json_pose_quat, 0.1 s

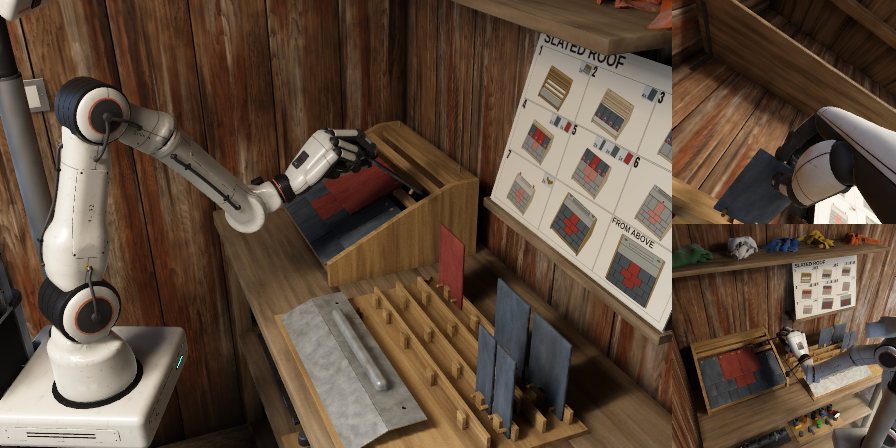R 568 436 312, 84 46 -30, 28 10 95, 1, tips 21 55 176, 34 77 178, 8 78 177, -14 60 79, -31 59 72. Base. Camera 647 -1070 928, -9 88 -46, 100 8 -4
{"arm": {"position": [0.568, 0.436, 0.312], "rotation": [0.288, 0.426, 0.683, 0.519], "gripper": 0.001, "thumb": [0.021, 0.055, 0.176], "index": [0.034, 0.077, 0.178], "middle": [0.008, 0.078, 0.177], "ring": [-0.014, 0.060, 0.079], "little": [-0.031, 0.059, 0.072]}, "base": [0.000, 0.000, 0.000]}

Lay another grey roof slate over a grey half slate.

{"arm": {"position": [0.563, 0.485, 0.303], "rotation": [0.319, 0.420, 0.662, 0.532], "gripper": 0.000, "thumb": [0.024, 0.079, 0.166], "index": [0.031, 0.066, 0.173], "middle": [0.008, 0.067, 0.172], "little": [-0.030, 0.059, 0.072]}}
